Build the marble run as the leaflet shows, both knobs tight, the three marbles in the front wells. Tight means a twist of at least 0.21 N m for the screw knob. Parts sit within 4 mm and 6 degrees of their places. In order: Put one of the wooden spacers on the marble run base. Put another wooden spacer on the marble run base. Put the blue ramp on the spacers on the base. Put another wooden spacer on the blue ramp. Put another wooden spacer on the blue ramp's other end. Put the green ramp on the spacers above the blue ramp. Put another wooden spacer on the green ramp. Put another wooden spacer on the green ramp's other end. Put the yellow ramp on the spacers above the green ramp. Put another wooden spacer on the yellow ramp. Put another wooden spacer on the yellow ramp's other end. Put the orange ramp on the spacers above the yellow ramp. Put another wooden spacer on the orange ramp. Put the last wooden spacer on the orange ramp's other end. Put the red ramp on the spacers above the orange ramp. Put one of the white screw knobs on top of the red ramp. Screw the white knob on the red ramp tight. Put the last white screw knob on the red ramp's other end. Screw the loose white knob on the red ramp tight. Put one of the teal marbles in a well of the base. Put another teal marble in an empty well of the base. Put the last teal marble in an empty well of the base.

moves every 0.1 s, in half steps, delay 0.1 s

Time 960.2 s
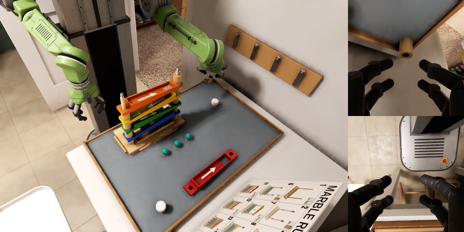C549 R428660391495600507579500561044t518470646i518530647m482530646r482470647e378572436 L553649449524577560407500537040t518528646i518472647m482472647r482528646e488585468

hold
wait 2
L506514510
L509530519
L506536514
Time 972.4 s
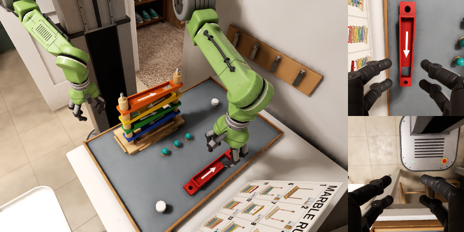C549 R428660390495600507579500561044t518470646i518530647m482530646r482470647e378572436 L545639336500600500436500577044t518530647i518470647m482470647r482530647e517558405

hold
hold
L499500502
L498500501
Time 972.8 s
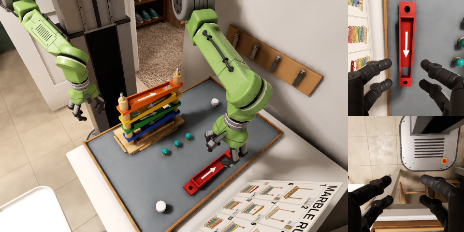C549 R428660390495600507579500561044t518470646i518530647m482530646r482470647e378572436 L545639336500600500436500577044t518530647i518470647m482470647r482530647e517558405

hold
hold
hold
R499504502e500502500 L499502502e501514502
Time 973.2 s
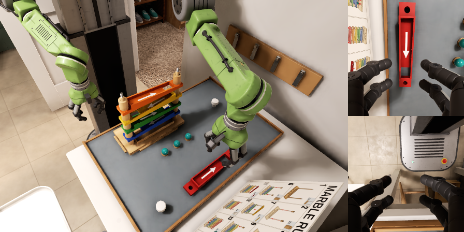C549 R428660390495600507579500561044t518470646i518530647m482530646r482470647e378572436 L545639336500600500436500577044t518530647i518470647m482470647r482530647e517558405

R499518502e500514500 L499516502e502524501
R499534502e502526499 L499534502e502528499
R499534502e501530498 L499534502e502528499
R499528502e500528500 L500528500e502528501
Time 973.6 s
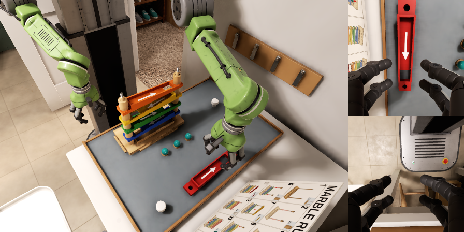C549 R428665390495600507579500561044t518470646i518530647m482530646r482470647e378575435 L545645336500600501436499577044t518530647i518470647m482470647r482530647e517562405

R499526502e500528500 L499526502e502528501
R499526502e500528500 L499524502e502528501
R499522502e500526500 L499520502e502528501
R499512502e498522501 L499510502e501522502
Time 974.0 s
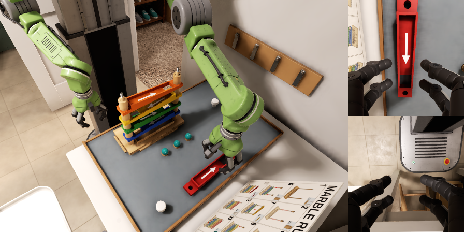C549 R428671390495600507579500561044t518470646i518530647m482530646r482470647e378581435 L545650336500600500436500577044t518530647i518470647m482470647r482530647e517568405

Re500510500
Re500502500 Le502502501
hold
hold
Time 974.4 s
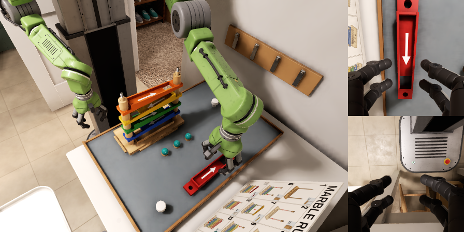C549 R428672390495600507579500561044t518470646i518530647m482530646r482470647e378584436 L545651336500600500436500577044t518530647i518470647m482470647r482530647e517571406

L499516502
L501534504
L501540504
L499540502
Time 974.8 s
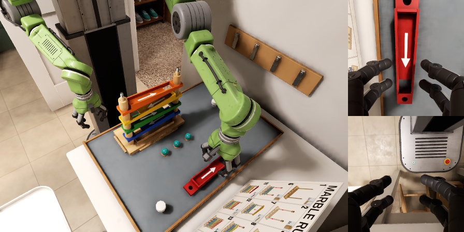C549 R428672390495600507579500561044t518470646i518530647m482530646r482470647e378584436 L545656336500600501436499577044t518530647i518470647m482470647r482530647e517572405

L499536502
L499530502
L499516502
hold
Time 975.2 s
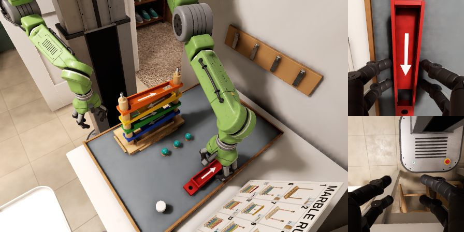C549 R428672390495600507579500561044t518470646i518530647m482530646r482470647e378584436 L545663336500600501436499577044t518530647i518470647m482470647r482530647e518572403

hold
Lt500496500i500503500m500503500r500497500
Lt500494500i500505500m500505500r500495500
Lt500494500i500505500m500505500r500495500
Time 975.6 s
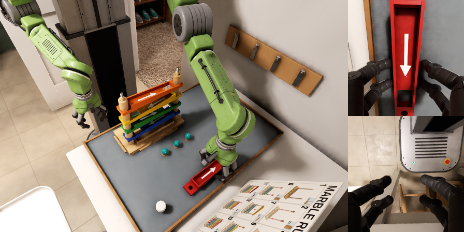C549 R428672390495600507579500561044t518470646i518530647m482530646r482470647e378584436 L545664336500600500436500577041t518528647i518471647m482471647r482529647e518573403

Lt500495500i500505500m500505500r500495500
Lt500498500i500502500m500501500r500499500
Lt500488496i500516495m500516495r500485495
Lt500478491i500529488m500529488r500472488
Lt500476489i500533485m500532485r500469486
Lt500479491i500530487m500529488r500472488
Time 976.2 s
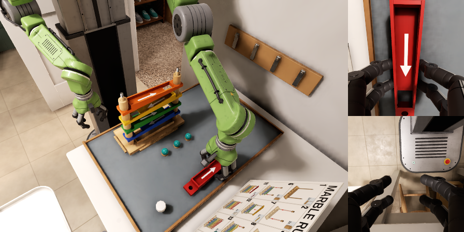C549 R428672390495600507579500561044t518470646i518530647m482530646r482470647e378584436 L545664336500600500436500577031t518523647i518475646m482476646r482523646e518573403

Lt500480492i500529488m500528489r500474490
hold
R499498502
R499490502e500492500 L499488502e499492502
R499474502e499474498 L499472502e502478501
R501458502e501456498 L499456502e500458500
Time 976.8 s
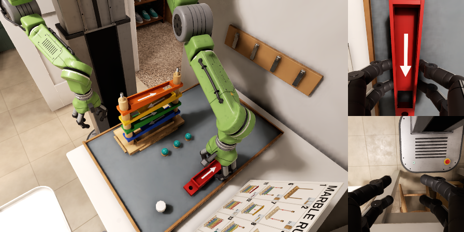C549 R428671390495600507579500561044t518470646i518530647m482530646r482470647e378583436 L545663336500600500436500577031t518522646i518476646m482476646r482523646e518572403

R499450502e502448499 L499448502e500448500
R499450502e502450501 L499448502e500450500
R499456502e501456498 L499454502e500454500
R499468502e501468498 L499468502e500464500
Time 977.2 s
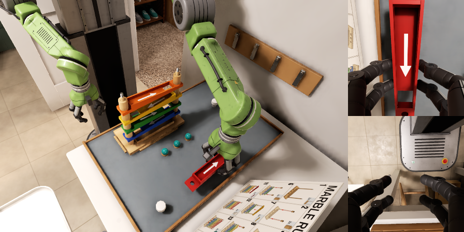C549 R428661390495600507579500561044t518470646i518530647m482530646r482470647e378573436 L545653336500600500436500577031t518522646i518476646m482476646r482523646e518563403

L499486502e500482500
hold
hold
L499496502
